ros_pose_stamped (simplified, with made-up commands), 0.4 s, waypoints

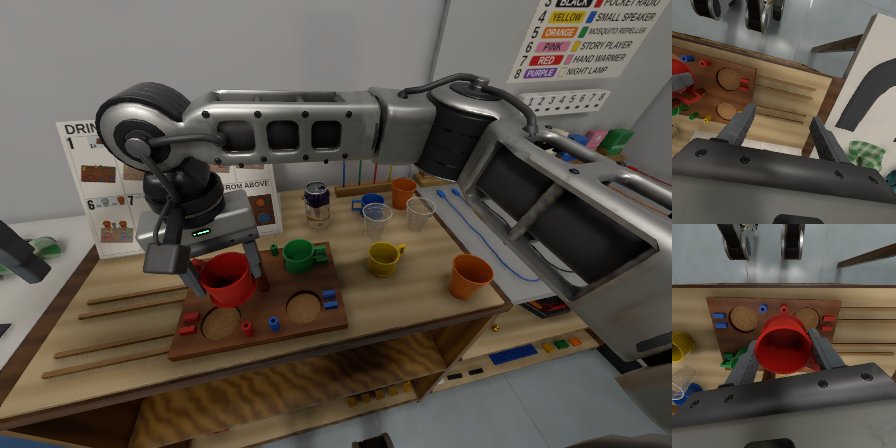R 358 86 161, -1 0 -100, -23 97 0, 65. L 345 300 242, 0 0 -100, 0 100 0, 76. Base. Head -13 41. Camera 122 -18 443, 73 -16 -66, -22 -98 0
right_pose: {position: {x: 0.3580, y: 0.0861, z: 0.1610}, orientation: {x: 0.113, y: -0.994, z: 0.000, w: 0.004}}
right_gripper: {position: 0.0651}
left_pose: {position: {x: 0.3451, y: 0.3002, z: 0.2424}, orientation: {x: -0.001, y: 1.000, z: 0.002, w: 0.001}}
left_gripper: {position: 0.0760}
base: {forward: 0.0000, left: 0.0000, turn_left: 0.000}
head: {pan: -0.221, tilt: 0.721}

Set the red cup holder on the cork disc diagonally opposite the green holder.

right_pose: {position: {x: 0.3733, y: 0.1360, z: 0.0950}, orientation: {x: 0.342, y: -0.940, z: -0.001, w: -0.002}}
right_gripper: {position: 0.0561}
left_pose: {position: {x: 0.3459, y: 0.3004, z: 0.2418}, orientation: {x: -0.001, y: 1.000, z: 0.002, w: 0.000}}
